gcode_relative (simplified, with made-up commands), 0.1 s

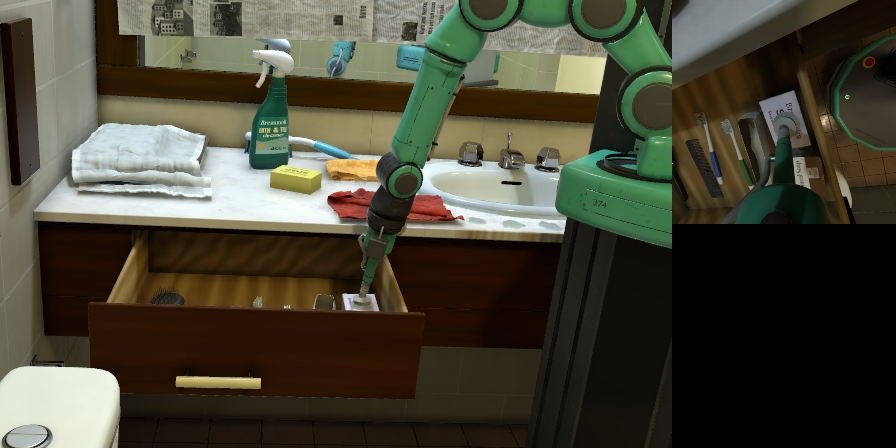R 167 -413 31, 0 -21 -98, -46 87 -18, 0. Camera 1223 302 632, -76 -56 -33, -61 79 7

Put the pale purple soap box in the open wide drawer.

G91 G1 X0.2 Y-0.1 Z-1.5 A0.5 B0.0 C0.0 S40.0
